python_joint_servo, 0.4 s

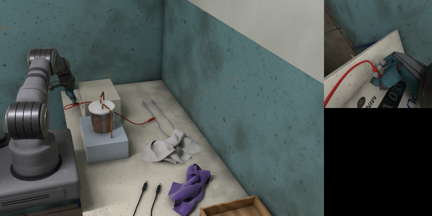R joints -77 67 0 55 -17 41 -11, 225 550 29, 32 -37 -87, 0 92 -39, 2, tips 15 28 90, 15 48 92, 5 37 52. Torso joints 583. Base. Camera 137 -900 836, 29 82 -50, 95 -31 4
arm.servo_j([-1.349, 1.174, 0.000, 0.955, -0.295, 0.716, -0.195])
arm.gripper.move(0.002)
arm.move_thumb(0.015, 0.028, 0.090)
arm.move_index(0.015, 0.048, 0.092)
arm.move_middle(0.005, 0.037, 0.052)
torso.move(0.583)
base.move(0.000, 0.000, 0.000)

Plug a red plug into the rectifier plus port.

arm.servo_j([-1.359, 1.171, -0.007, 0.962, -0.300, 0.711, -0.183])
arm.gripper.move(0.006)
arm.move_thumb(0.015, 0.026, 0.090)
arm.move_index(0.016, 0.050, 0.092)
arm.move_middle(0.005, 0.038, 0.052)
